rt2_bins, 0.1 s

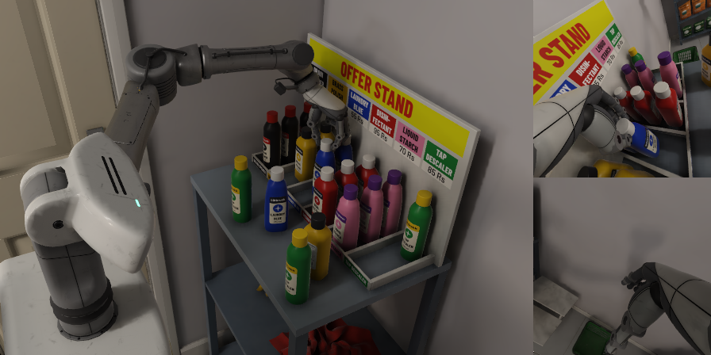R 488 -464 436, 0 0 -100, 100 0 0, 104, tips 9 -10 133, 25 112 135, 7 113 135, -11 113 131. L 694 460 169, 0 -1 -100, -65 76 -1, 22, tips 15 -31 134, 26 -70 136, 7 -69 135, -11 -47 60. Base. Camera 68 -439 826, 37 73 -58, 89 -45 0

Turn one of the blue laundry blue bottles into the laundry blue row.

0 128 128 128 128 128 128 0 128 128 128 128 128 128 128 128 128 128 128 128 128 128 127 128 128 128 238 128 133 130 129 125 129 128 126 129 128 128 128 128 128 128
